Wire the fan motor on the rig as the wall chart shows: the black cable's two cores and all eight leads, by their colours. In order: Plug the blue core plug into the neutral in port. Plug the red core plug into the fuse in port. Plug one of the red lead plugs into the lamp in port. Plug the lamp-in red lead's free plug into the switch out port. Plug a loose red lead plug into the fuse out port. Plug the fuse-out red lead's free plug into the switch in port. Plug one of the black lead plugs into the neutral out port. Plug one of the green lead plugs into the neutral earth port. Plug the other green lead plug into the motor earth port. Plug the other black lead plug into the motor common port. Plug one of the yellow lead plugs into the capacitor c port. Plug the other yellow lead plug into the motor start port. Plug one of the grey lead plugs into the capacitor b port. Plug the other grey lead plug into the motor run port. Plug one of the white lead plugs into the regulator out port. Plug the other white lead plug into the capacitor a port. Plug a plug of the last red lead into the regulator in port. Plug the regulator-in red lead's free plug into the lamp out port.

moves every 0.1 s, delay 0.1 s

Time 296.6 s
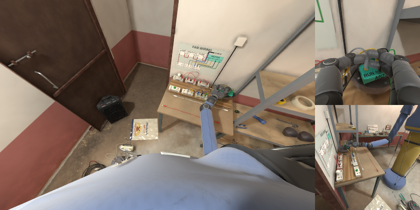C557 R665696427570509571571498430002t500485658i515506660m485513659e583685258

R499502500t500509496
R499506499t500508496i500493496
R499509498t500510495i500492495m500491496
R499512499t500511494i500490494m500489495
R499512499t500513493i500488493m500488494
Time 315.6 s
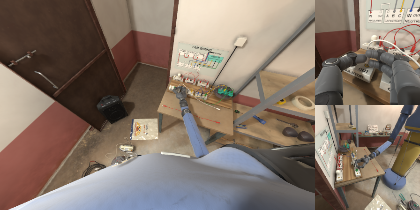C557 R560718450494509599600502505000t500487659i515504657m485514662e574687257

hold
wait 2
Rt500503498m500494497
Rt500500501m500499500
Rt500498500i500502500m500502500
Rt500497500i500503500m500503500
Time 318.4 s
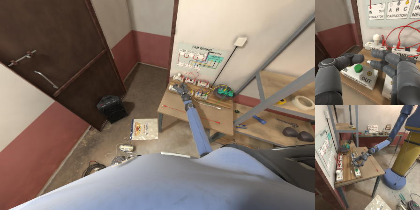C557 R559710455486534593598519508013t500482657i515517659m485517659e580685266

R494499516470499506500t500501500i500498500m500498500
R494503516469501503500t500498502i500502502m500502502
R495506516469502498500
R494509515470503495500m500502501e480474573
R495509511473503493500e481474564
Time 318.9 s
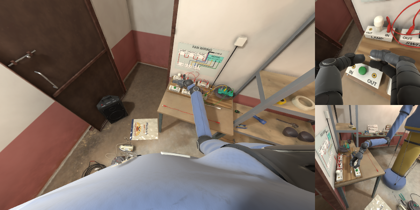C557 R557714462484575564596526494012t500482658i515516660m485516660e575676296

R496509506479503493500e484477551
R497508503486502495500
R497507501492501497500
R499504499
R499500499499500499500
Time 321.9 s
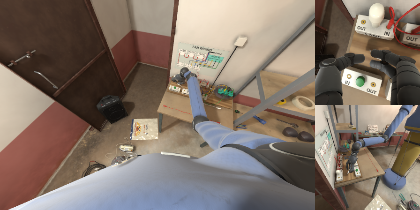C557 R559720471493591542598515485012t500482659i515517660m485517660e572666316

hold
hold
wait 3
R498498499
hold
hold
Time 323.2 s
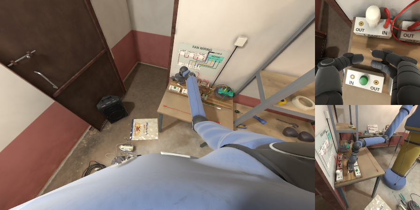C557 R559717471499592540593516466020t500478659i515520660m485520660e570666316

R500492500496532502500
R500493500497533503500e492492513
R500493499497533503500e489491515
R500493499496533503500e488488519
R501493499496533503500e487485523
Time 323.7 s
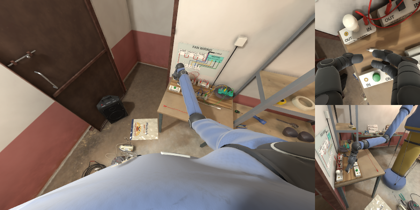C557 R560715471512595530562517423020t500478659i515521660m485521660e566664319

R502494499497533503500e485482526
R502494499497533504500e484479528
R503494499497533504500e485476529
R503494500498533505500e482473531
R504495500498533505500e478471532
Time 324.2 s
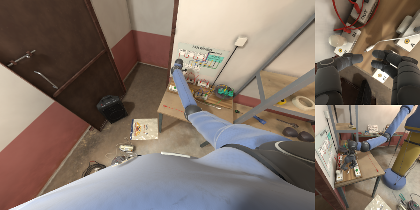C557 R561713470515598515500515401020t500478659i515521660m485521660e557654333

R504497499498532506500e475468533
R505498498498532507500e474467532
R506501498499532508500e474466530
R506506498499531508500e476467527
R506513497498526509500e480470523
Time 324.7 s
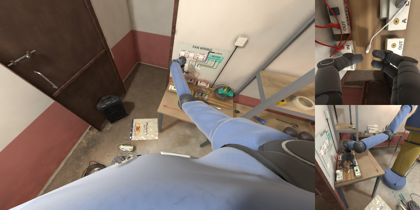C557 R565714470505600507444509418020t500478659i515521660m485521660e546640346

R504518497498519510500e486475519
R502518497499510508500e491480515
R500514498500504504500e494484511
R499507499
R499501498500500499500
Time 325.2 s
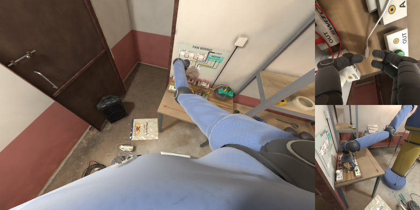C557 R566723470494600505429499430020t500478659i515521660m485521660e541634351

hold
hold
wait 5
R500498498
R501498497
hold
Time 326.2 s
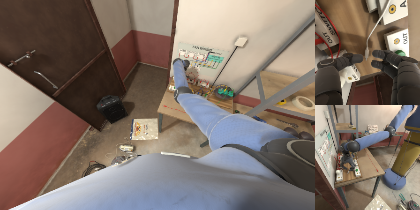C557 R566723470495600505429500429020t500478659i515521660m485521660e541633352

R500497498
hold
R499499498t500502500i500499500m500499500
R500505498500501500500i500498500m500498500
R501511497500502500500e500492507
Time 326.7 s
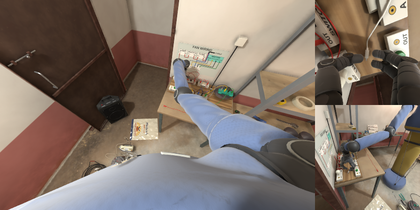C557 R566724469495600505429500430018t500479659i515520660m485520660e541633351

R501512498e500490508
R499510498e501491507
R499508498
R499506498
R500503498
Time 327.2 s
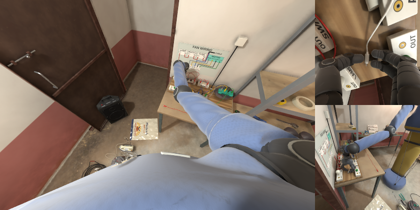C557 R566730469495600505428500431016t500480659i515518660m485519660e540632353

hold
Ri500501500
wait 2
Rt500505500i500496500m500495500
hold
Ri500495501m500495500
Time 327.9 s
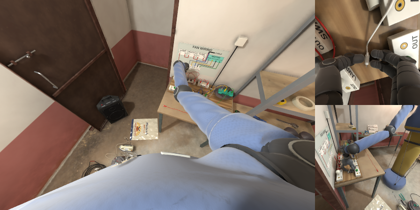C557 R567731469495600505428500431010t500483659i515516660m485516660e540631353

Rt500504500i500495500m500495500
Ri500495500m500495500
Rt500501500i500495500m500498500
Rt500500499i500498500
Rt500503498i500499499m500497498
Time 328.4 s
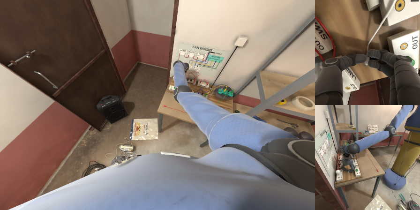C557 R566731469495600505428500431004t500485659i515510661m485512661e540632353

Rt500506496i500497497m500495496
Rt500508496i500495497m500493496
R499496498i500495497
R499494498
R499491498
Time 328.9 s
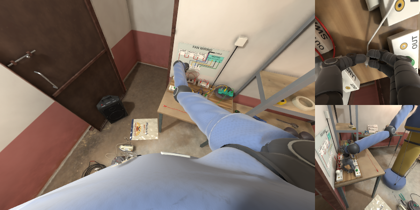C557 R566730469495600505428500431003t500486659i515510660m485513661e540632352

R500490499m500492496
R500488499
R500485499
R499487498
R499492498
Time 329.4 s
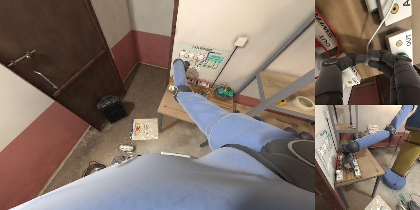C557 R566725469495600506428500431003t500486659i515510660m485513661e539631353

hold
hold
hold
R499490496501497498500
R498482493503491496500
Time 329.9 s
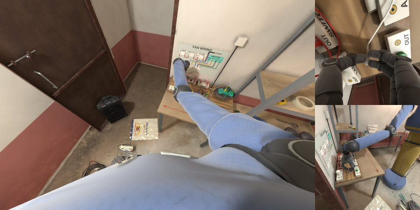C557 R566723469496600506429501430003t500486659i515510660m485513661e539632352

R497480491506483492500
R496483491508477489500e493535470
R496486491509474487500e495539464
R497487491510474486500e498538461
R496488490510474486500e499537459
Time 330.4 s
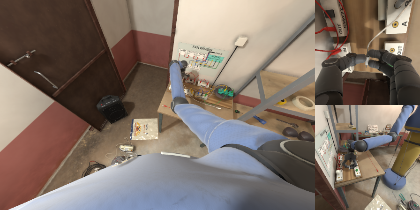C557 R566715465510597521463523410003t500486659i515510660m485513661e536650336

R496489490510474485500
R496490490510474485500
R496490489510474484500
R496492489510475484500e504532450
R496493489511475483500e505531449
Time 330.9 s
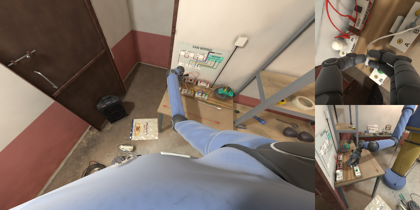C557 R564711462521589541510540409003t500486659i515510660m485513661e536665317

R497494489512475483500e505528447
R497495489512476483500e507526446
R498496489513477483500e512523447
R497498489513477482500
R498499489514477481500
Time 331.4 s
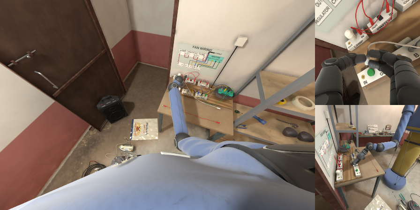C557 R563708457523569568563543435003t500486659i515510660m485513661e543681285

R497499490515478481500
R498500490515479482500e538513457
R498500490516479482500e546509461
R499503490517479481500e550506466
R498503491518480481500e551502471
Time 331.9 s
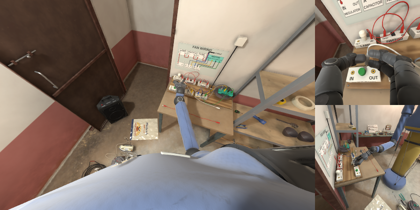C557 R562708453514542590593527473003t500486659i515510660m485513661e562687264

R499504491519482481500e551499478
R499504492519483481500
R499506493518485483500
R500505495515488487500
R499508495509492492500
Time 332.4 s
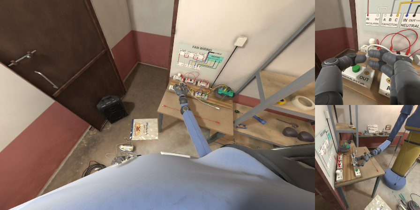C557 R560710450497512599600499503003t500486659i515510660m485513661e582686257

R499508495504497497500
R498506496
hold
hold
hold
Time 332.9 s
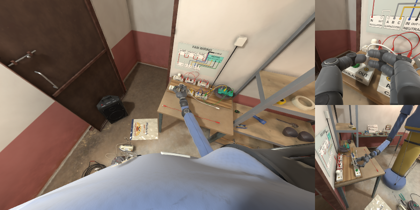C557 R560713449495509599600496506003t500486659i515510660m485513661e583686256

hold
hold
R499498500
hold
R498499500
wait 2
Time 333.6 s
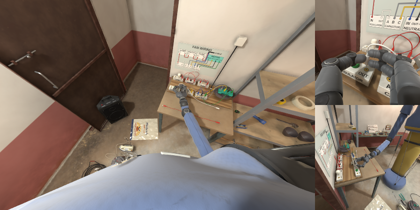C557 R560713450495509599600496506003t500486659i515510660m485513661e583686257

hold
R500501498
R500504497
R500506499
R499505502
R499503502
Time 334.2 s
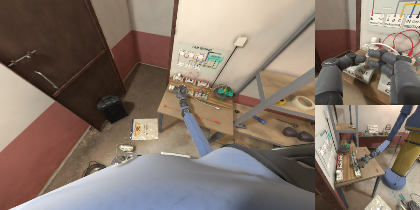C557 R560715450495509599600496506003t500486659i515510660m485513661e583686257

R499502500
hold
R499500499
hold
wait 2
R499503499
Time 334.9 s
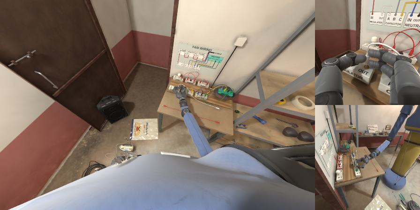C557 R560716450495509599600496506003t500486659i515510660m485513661e582686258

R500506499
hold
R499502499
hold
hold
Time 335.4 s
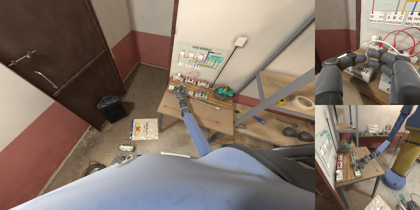C557 R560718450495509599600496506001t500486659i515508659m485513661e582686258

hold
R499500498t500510493i500495497m500489494
Rt500511493i500494497
R499500497m500488494
hold
R500501498
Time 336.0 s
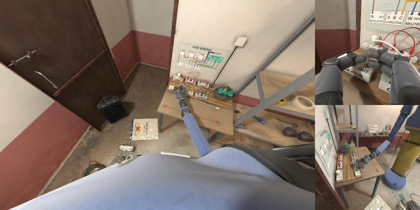C557 R560718450495509599600496506000t500487658i515504657m485514662e582686258

R501501499
R501502500
R499502500
hold
R498500499t500508497i500498500m500485491
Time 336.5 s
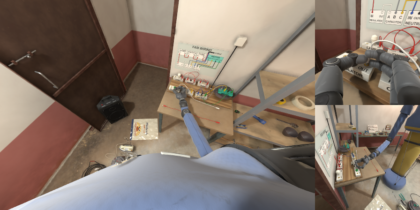C557 R560719450495509599600496506000t500492655i515503656m485512662e582686258

Rt500506498m500493497
R499498498i500496499m500495498
Rt500506497i500495499m500495498
Rt500507496m500494497
hold
